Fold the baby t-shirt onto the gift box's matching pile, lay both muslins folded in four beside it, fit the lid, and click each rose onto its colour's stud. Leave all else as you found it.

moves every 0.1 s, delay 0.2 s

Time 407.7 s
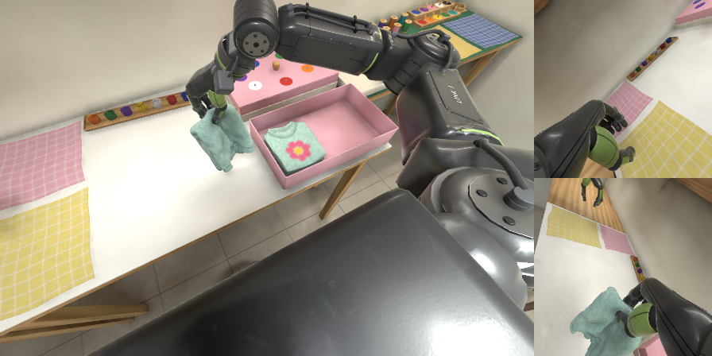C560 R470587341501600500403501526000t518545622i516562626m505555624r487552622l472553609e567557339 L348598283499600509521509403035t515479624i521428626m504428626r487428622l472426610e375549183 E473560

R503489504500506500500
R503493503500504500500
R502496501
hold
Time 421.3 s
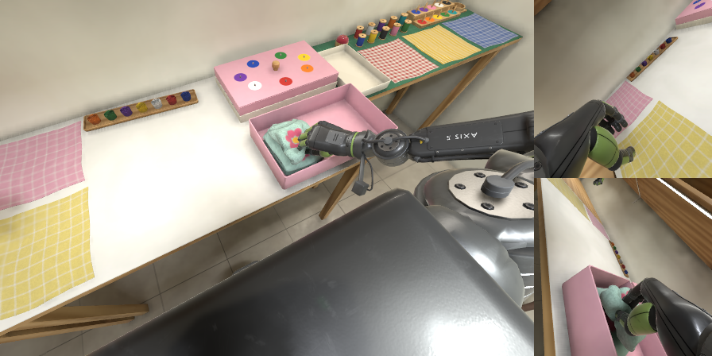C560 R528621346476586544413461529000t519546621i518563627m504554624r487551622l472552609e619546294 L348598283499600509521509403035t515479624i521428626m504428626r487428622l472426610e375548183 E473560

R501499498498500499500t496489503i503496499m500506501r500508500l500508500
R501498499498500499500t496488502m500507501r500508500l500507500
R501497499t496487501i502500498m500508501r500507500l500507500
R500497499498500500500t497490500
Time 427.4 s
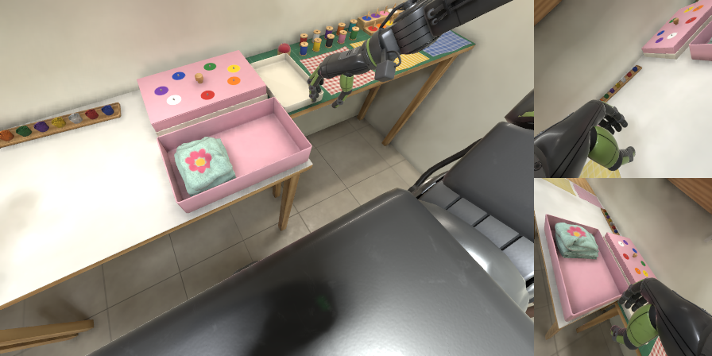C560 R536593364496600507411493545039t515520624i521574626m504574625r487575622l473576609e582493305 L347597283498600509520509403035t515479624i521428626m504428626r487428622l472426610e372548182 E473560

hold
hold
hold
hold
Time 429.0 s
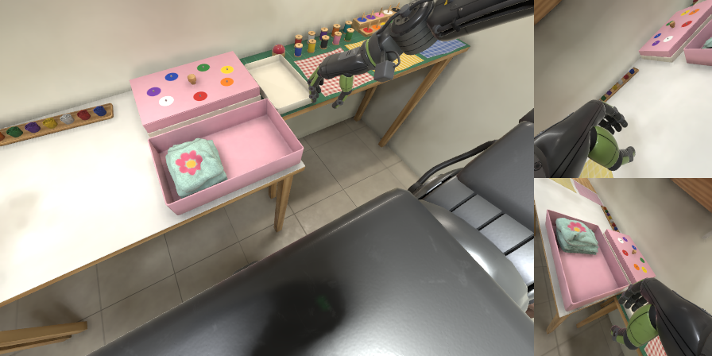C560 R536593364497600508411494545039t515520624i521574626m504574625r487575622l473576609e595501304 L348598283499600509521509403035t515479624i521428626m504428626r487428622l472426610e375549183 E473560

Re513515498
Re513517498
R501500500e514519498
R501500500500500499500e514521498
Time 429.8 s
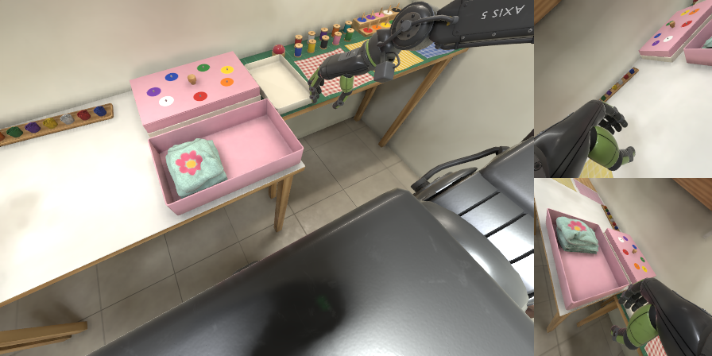C560 R537593364496600508411493545039t515520624i521574626m504574625r487575622l473576609e607515302 L348598283499600509521509403035t515479624i521428626m504428626r487428622l472426610e375548183 E473560

R501499500500501500500e512536498
R500500500e509535499
Re506532500
Re504524500
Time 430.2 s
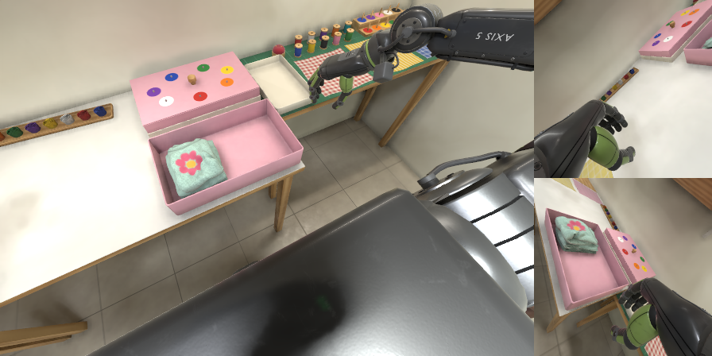C560 R537593364496600507411493545039t515520624i521574626m504574625r487575622l473576609e614530301 L348598283499600509521509403035t515479624i521428626m504428626r487428622l472426610e375548183 E473560

hold
hold
hold
hold
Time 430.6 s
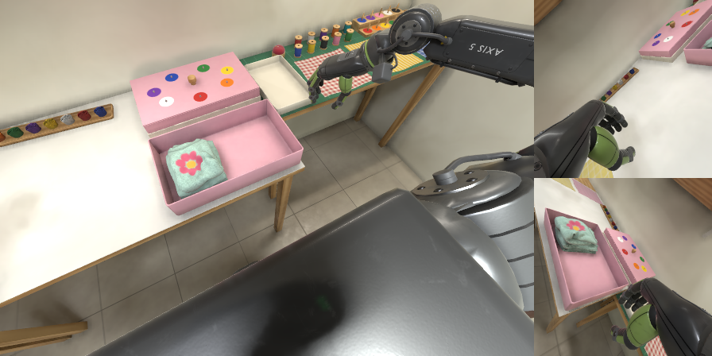C560 R537593364496600507411493545039t515520624i521574626m504574625r487575622l473576609e615540301 L348598283499600509521509403035t515479624i521428626m504428626r487428622l472426610e375548183 E473560

hold
R497498499500499501500
R491497499501498504500
R483495498501497508500
R475491496502495513500
R467487495502494517500
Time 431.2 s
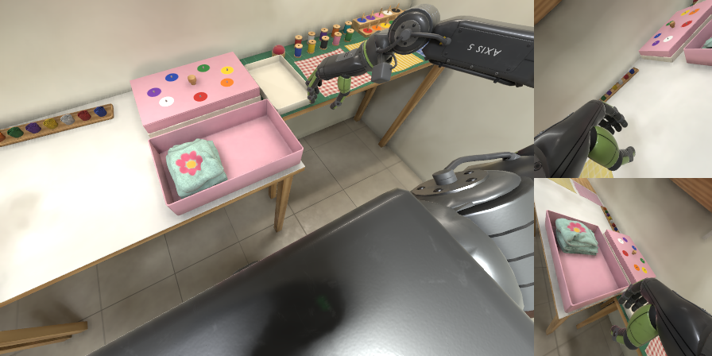C560 R535593364494600508411491544039t515520624i521574626m504574625r487575622l473576609e615541301 L348599283499600509521509403035t515479624i521428626m504428626r487428622l472426610e375548183 E473560

R462482495503494521500
R458477496504495524500
R457471497504497527500
R457466499504500529500
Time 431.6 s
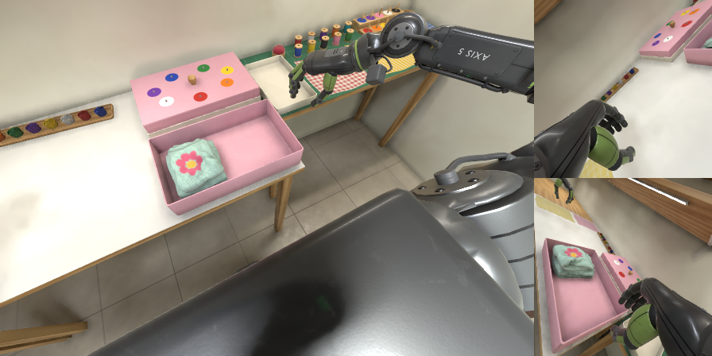C560 R520587362470595509412468536040t515520624i521574626m504574625r487575622l473576609e615545303 L348599283499600509521509403035t515479624i521428626m504428626r487428622l472426610e375548183 E473560

R459463503504503529500e491523512
R463462507503506529500e489524513
R468463510501510527500e487522514
R473469514498513523500
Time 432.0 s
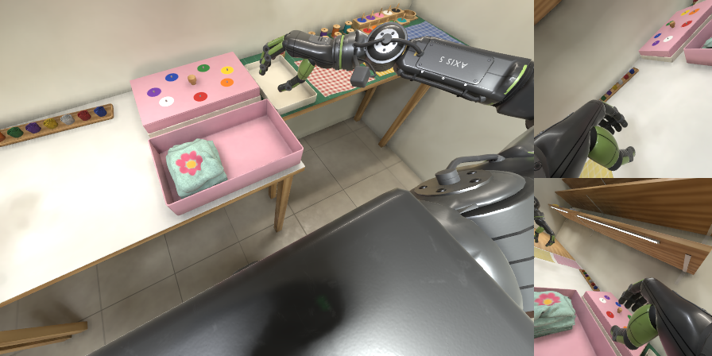C560 R501573362435574515432434533040t515520624i521574626m504574625r487575622l473576609e612554307 L348598283499600509521509403035t515479624i521428626m504428626r487428622l472426610e375548183 E473560

R476477516495515519500e481522517
R478487515491516514500e479522517
R479501513488515507500e478520517
R479512508486513501500e476518517
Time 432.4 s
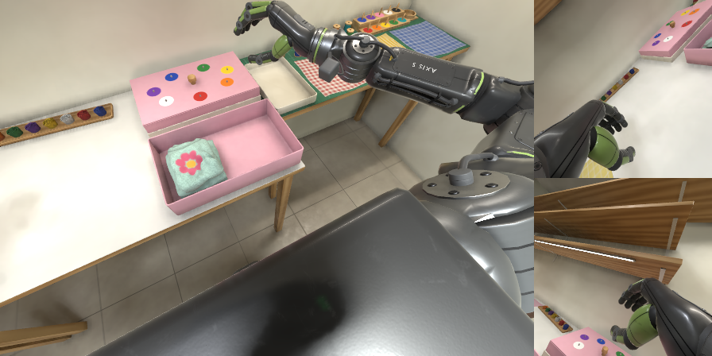C560 R489559369417549527465417544040t515520624i521574626m504574625r487575622l473576609e605563314 L348598283499600509521509403035t515479624i521428626m504428626r487428622l472426610e375548183 E473560

R478522501484511494500e475515517
R477529491484507489500e474511517
R478534481484503484500e474510516
R480536473485499481500e476509514
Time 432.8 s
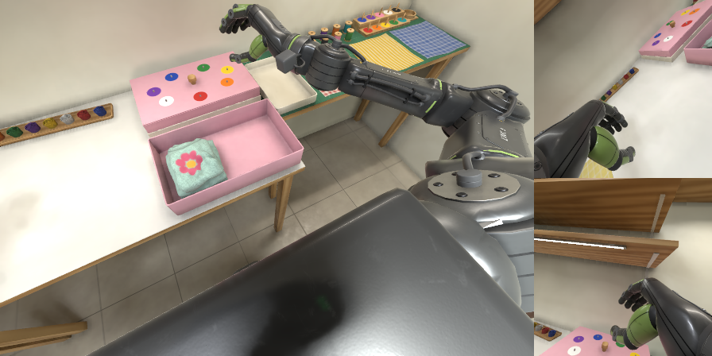C560 R480564373422554532477429566040t515520624i521574626m504574625r487575622l473576609e595570321 L348598283499600509521509403035t515479624i521428626m504428626r487428622l472426610e375548183 E473560

R483536466486494479500e475505513
R487533462487491479500e477503512
R491528461490489479500e478502511
R495525462492488480500e480501510
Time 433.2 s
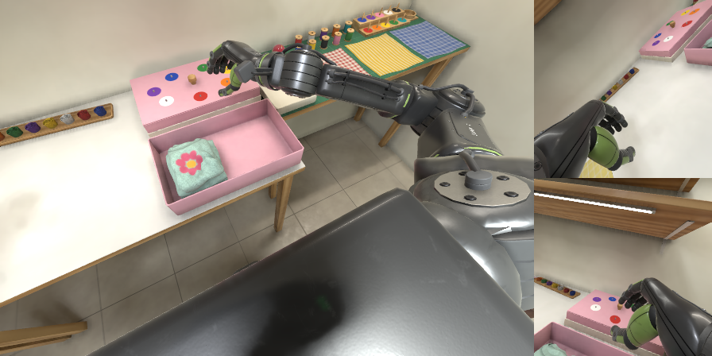C560 R471581361440579515460454579040t515520624i521574626m504574625r487575622l473576609e584574328 L348598283499600509521509403035t515479624i521428626m504428626r487428622l472426610e375548183 E473560

R499519466493489483500e483500508
R501515470494490486500
R502510476496491489500
R503506483498493492500
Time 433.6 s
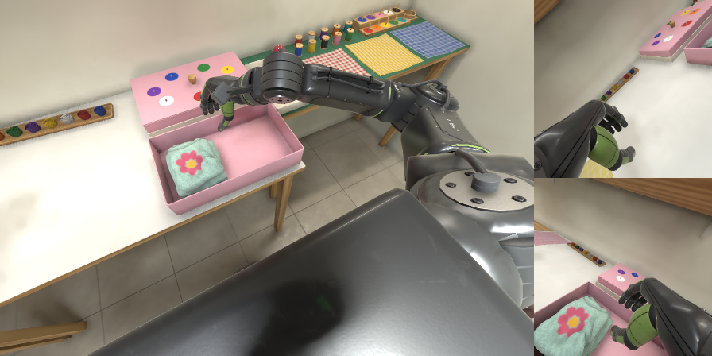C560 R469593344464593495437480575040t515520624i521574626m504574625r487575622l473576609e576575332 L348598283499600509521509403035t515479624i521428626m504428626r487428622l472426610e375548183 E473560

R502502491499496496500
R502500497
hold
hold
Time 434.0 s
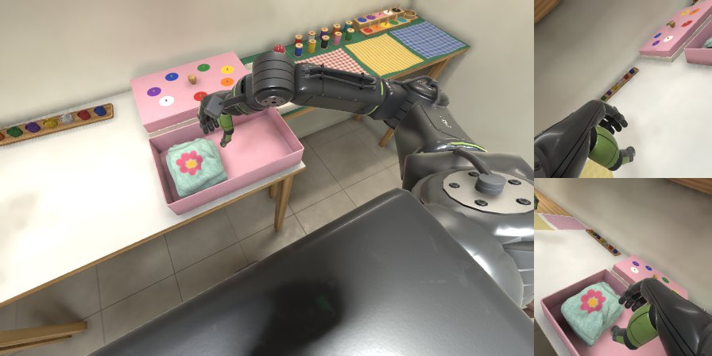C560 R470597336477597489428491569040t515520624i521574626m504574625r487575622l473576609e573574333 L348598283499600509521509403035t515479624i521428626m504428626r487428622l472426610e375548183 E473560

hold
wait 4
R501499499 L505499501
R501500499l500501500 L510499504i500499500m500499500r500499500
R500501498 L515498507500500499500
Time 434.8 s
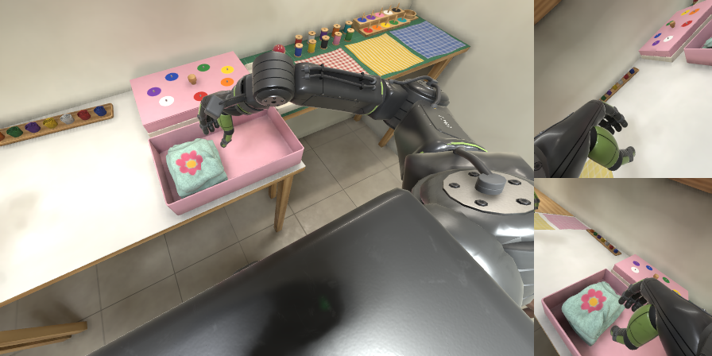C560 R470597336477597488428491569040t515520624i521574626m504574625r487575622l473576609e573574333 L348598283499600509521509403035t515479624i521428626m504428626r487428622l472426610e375548183 E473560

R500502498 L519498509l500499500
R500502498 L523499511500501499500
R500503498 L527499512500501498500t500501500
R499503498 L530499513
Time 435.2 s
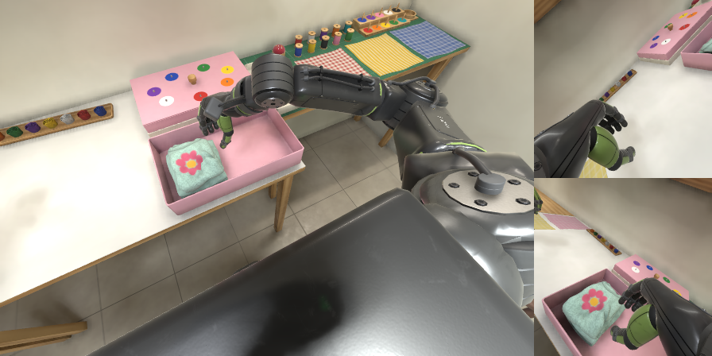C560 R470597336477597489428491569040t515520624i521574626m504574625r487575622l473577609e572575333 L353598286500600509521509403036t515479624i521427626m504427626r487427622l472425610e375549184 E473560

R499503498 L532499514500500498500m500499500r501499500
R499503499 L533499514500501498500
R499503498t500499501i500501500m500501500r500501500 L533499514500501498500t500501500i500499500r500499500l500499500
R499503498 L532499514500501498500
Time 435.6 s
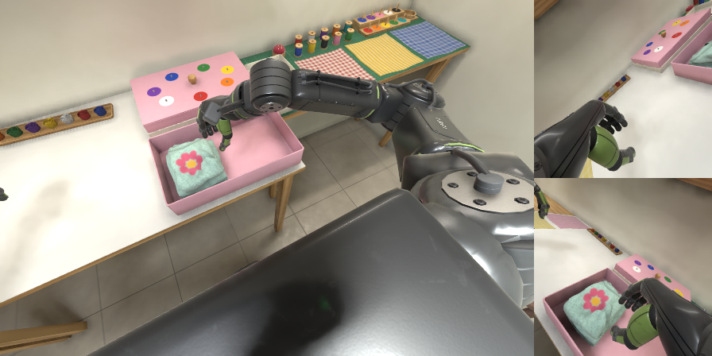C560 R469599335477597489428491569040t515520624i521574626m504574625r487575622l473577609e572576333 L365598292502600509520508402037t515479624i521427626m504427626r487427622l472425610e374550187 E473560

R499504498t500499500 L532499514500501498500
R499504498 L532499513500501498500
R499504498 L532499513500500498500m500499500
R499503498 L532499512500500498500
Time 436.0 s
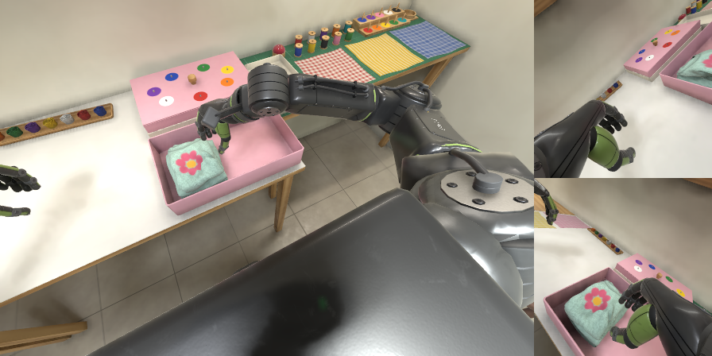C560 R468601335477597488428491569041t515519625i521575626m504575625r487576622l473577609e571577333 L379598298506599509519508402039t515480624i521426626m504426626r487426622l472424610e372553193 E473560

R499503498 L532499512500501498500t500501500i500499500r500499500l500499500e497504520
R499503498 L531499512500501498500
R499503498 L530499512500501498500
R499504497 L531500512500501498500
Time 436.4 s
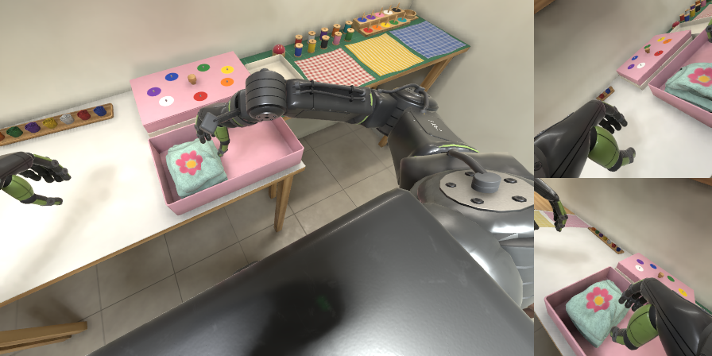C560 R467603334477597488428491569042t515518624i521575626m504575625r487576622l473577609e570578333 L392599303509599509518507402039t515480624i521426626m504426626r487426622l472424610e371555201 E473560

R499504497l500501500 L531500511500501498500l500499500
R499503498 L531500511500501498500
R499503498 L531500511500500498500t500501500m500499500r500499500
R499503498 L530500511500500498500
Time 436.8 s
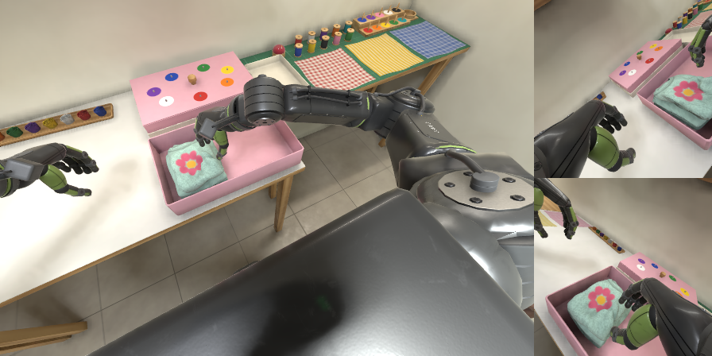C560 R466605333477597488428491569042t515518624i521575626m504575625r487576622l473577609e569579332 L405599308512599508517506402040t515481624i521425626m504425626r487425622l472423610e370559211 E473560

R499503498t500499500i500501500m500501500r500501500 L530500511500501498500
R499503498 L530502511500501498500e503505525
R499504497 L530505510501501498500i500499499
R499504497 L529509509502501498500
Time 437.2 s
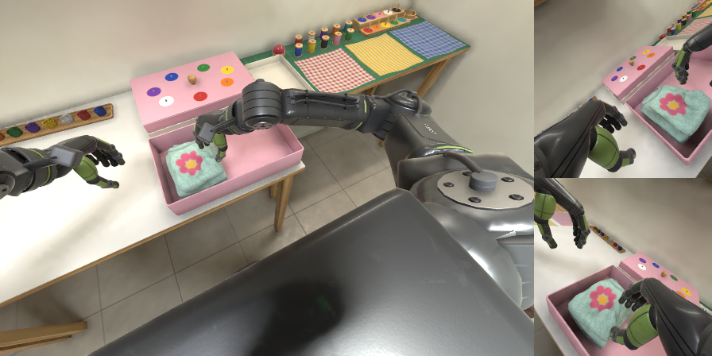C560 R465607333477597488428491569042t515518624i521575626m504575625r487576622l473578609e568581332 L418599313515599508517506402041t515481624i521425626m504425626r487424622l472422610e371562222 E473560

R499503497l500501500 L529512508502502497500t501501500i500499500r500499500l500499500
R498503498 L528514507502502497500
R498503498 L526514507502501498500t500501500
R499502498 L522513505
